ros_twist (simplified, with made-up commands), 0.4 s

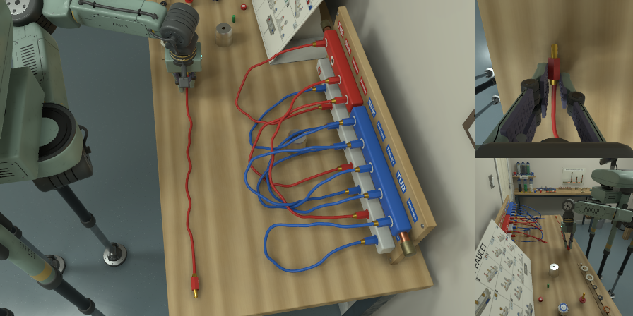R 506 264 41, -2 21 -98, 100 -9 -4, 14. Base. Camera 516 -519 935, 8 51 -86, 99 -16 0

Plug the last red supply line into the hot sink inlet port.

twist: {linear: {x: 0.146, y: -0.025, z: 0.203}, angular: {x: -0.02, y: -0.07, z: -1.00}}
gripper: {position: 0.000}
cmd_vel: {linear: {x: 0.000, y: 0.000}, angular: {z: 0.000}}
